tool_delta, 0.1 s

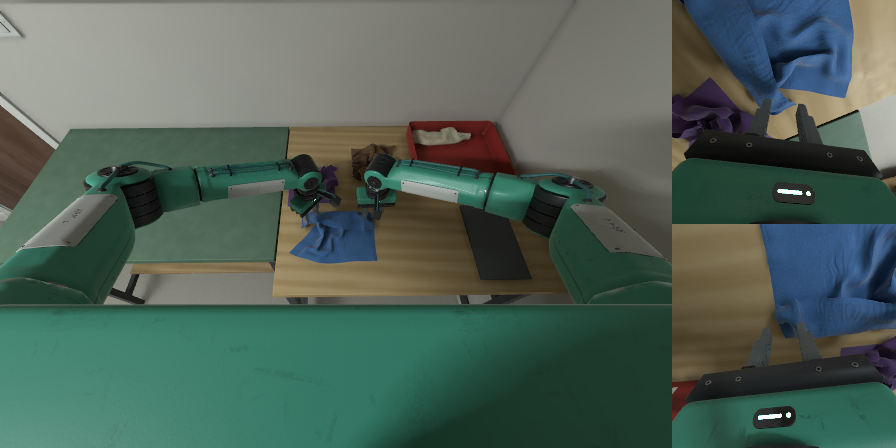R 119 733 458, 1 100 1, -100 1 -5, 36. L -82 733 453, -1 100 0, -63 -1 -78, 36. Base. Head 0 60. Camera 815, 0 87 50, 100 0 0

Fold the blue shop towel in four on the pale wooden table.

R501500494500500511500 L500500495500500493500 B500500500 E500500
